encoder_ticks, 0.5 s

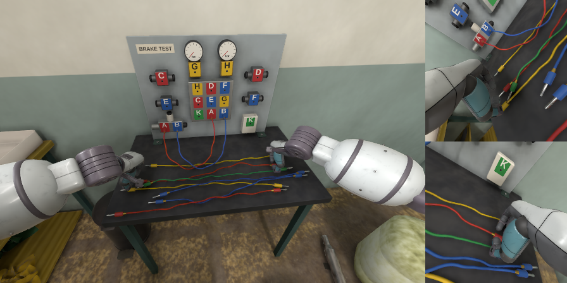R joints 85 57 -61 107 38 -69 58, 778 -300 0, -1 0 -100, 99 -13 -1, 10, tips 24 37 133, 26 80 135, 8 55 93. L joints 87 62 -67 124 29 -75 49, 698 284 34, 10 27 -96, -99 15 -6, 10, tips 24 -36 133, 26 -80 135, 8 -54 93. Torso joints 314. Base. Head -3 38. Camera 255 -3 556, 79 -3 -62, -4 -100 0
3013,2694,1357,3270,2486,1258,2703,10,24,37,133,26,80,135,8,55,93,3039,2756,1286,3455,2382,1191,2610,10,24,-36,133,26,-80,135,8,-54,93,314,0,0,2048,2020,2481

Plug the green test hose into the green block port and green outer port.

2994,2706,1358,3293,2442,1278,2731,10,24,36,134,26,80,135,8,55,93,3039,2756,1286,3455,2382,1190,2610,10,24,-36,133,26,-80,135,9,-54,93,314,0,0,2048,2020,2481
